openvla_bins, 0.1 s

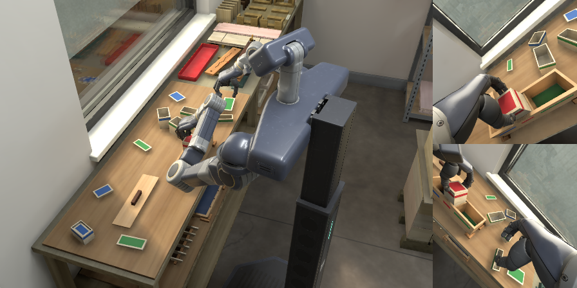R 46 -215 1941, 2 76 64, -100 -5 9, 43, tips 15 17 125, 23 76 125, 7 76 125, -10 41 66, -22 39 60. L -105 -24 1826, 1 76 65, 94 22 -27, 51, tips 15 -13 124, 24 -78 125, 6 -78 126, -10 -42 56, -22 -42 51. Base. Camera 2117, -2 -77 -64

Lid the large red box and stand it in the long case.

128 128 128 128 128 128 115 128 128 128 128 128 128 128 128 128 128 128 128 128 128 128 128 128 129 127 127 129 95 128 128 128 128 128 128 128 128 128 128 128 128 128 128 128 128 128 128
